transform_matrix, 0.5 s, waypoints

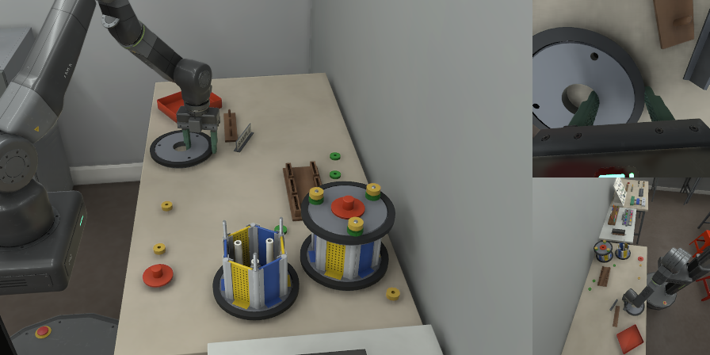R 446 380 17, 0 0 -100, 98 -21 0, 64. Base. Camera 545 -994 903, 5 81 -59, 100 -7 -2
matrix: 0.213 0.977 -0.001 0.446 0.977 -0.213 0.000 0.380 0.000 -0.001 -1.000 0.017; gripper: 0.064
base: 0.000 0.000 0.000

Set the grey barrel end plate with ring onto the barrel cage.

matrix: 0.246 0.969 0.000 0.453 0.969 -0.246 0.000 0.337 0.000 0.000 -1.000 0.066; gripper: 0.024
base: 0.000 0.000 -0.001
